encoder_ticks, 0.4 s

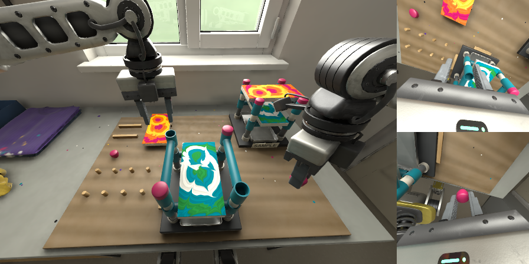R joints 88 61 -71 140 -68 110 -129, 243 -222 202, -17 -11 -98, 53 -85 0, 27. L joints 105 31 -88 104 -75 97 -98, 403 93 239, 0 1 -100, 15 -99 -1, 50. Torso joints 368. Base. Head -2 45. Camera 121 -3 464, 71 -3 -71, -4 -100 0
3047,2738,1242,3638,1274,3297,581,27,3240,2406,1050,3233,1191,3151,935,50,368,0,0,2048,2024,2559

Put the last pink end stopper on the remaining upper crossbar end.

3286,2484,1143,3580,1412,3227,482,0,3184,2575,1025,3273,1125,3125,759,50,368,0,0,2048,2023,2559
